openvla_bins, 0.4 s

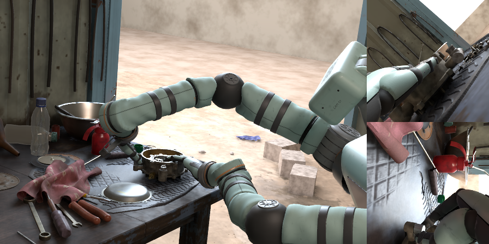R -119 100 1575, 48 74 47, -44 -26 86, 0, tips 11 33 104, 14 48 104, 6 38 52. L -8 154 1558, -47 60 64, 46 79 -40, 20, tips 58 -74 73, 26 -103 95, 5 -110 102. Camera 545, 9 -96 -25

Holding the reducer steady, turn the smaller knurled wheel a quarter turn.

128 128 128 128 128 128 0 124 110 136 125 143 134 128 128 128 128 128 128 128 128 128 16 128 128 128 128 128 128 128 128 128
